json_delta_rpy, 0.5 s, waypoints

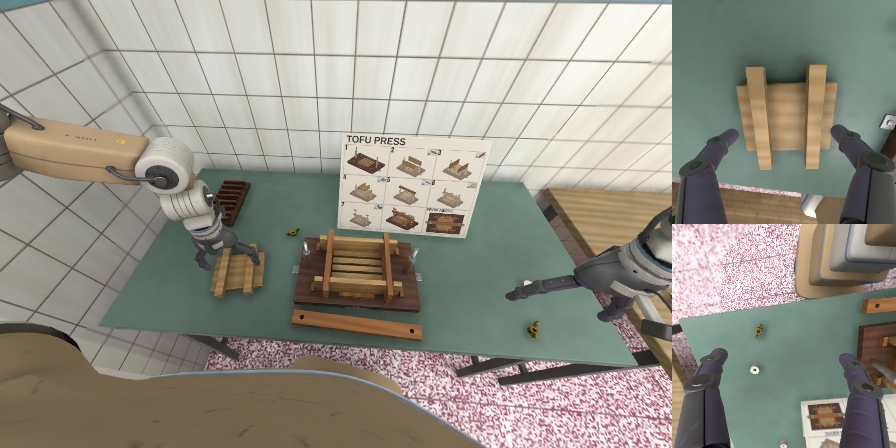R 330 -331 179, 0 0 -100, 0 100 0, 126, tips 0 -74 146, 0 74 147. L 313 356 52, -1 0 -100, 37 -93 -1, 108, tips 0 63 146, 0 -62 147. Base. Head 14 52. Camera 92 19 596, 60 15 -79, 25 -97 0

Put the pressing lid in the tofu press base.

{"right": {"position": {"x": 0.2, "y": 0.1, "z": 0.0}, "rotation": {"roll": 0.1, "pitch": 0.0, "yaw": 0.0}}, "left": {"position": {"x": 2.2, "y": -4.0, "z": -6.2}, "rotation": {"roll": -0.4, "pitch": -0.7, "yaw": -0.5}, "thumb": {"thumb_x": 0.0, "thumb_y": -0.7, "thumb_z": 0.6}, "index": {"index_x": 0.0, "index_y": -0.4, "index_z": -0.1}}}
